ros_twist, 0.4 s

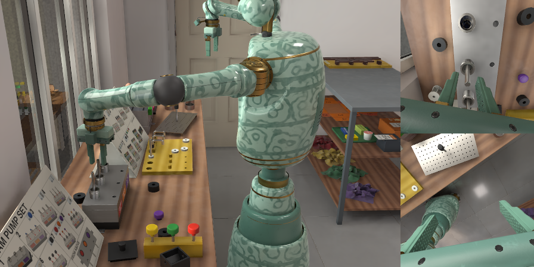R 404 -429 365, 0 0 -100, 0 -100 0, 110. L 521 469 161, 0 1 -100, -99 -11 0, 31. Base. Camera -251 1640 807, 30 -88 -37, -95 -33 0

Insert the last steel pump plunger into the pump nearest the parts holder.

right_twist: {linear: {x: 0.000, y: 0.000, z: 0.000}, angular: {x: 0.00, y: 0.00, z: 0.00}}
right_gripper: {position: 0.110}
left_twist: {linear: {x: -0.002, y: -0.124, z: 0.051}, angular: {x: 0.00, y: 0.00, z: 0.00}}
left_gripper: {position: 0.031}
cmd_vel: {linear: {x: 0.000, y: 0.000}, angular: {z: 0.000}}
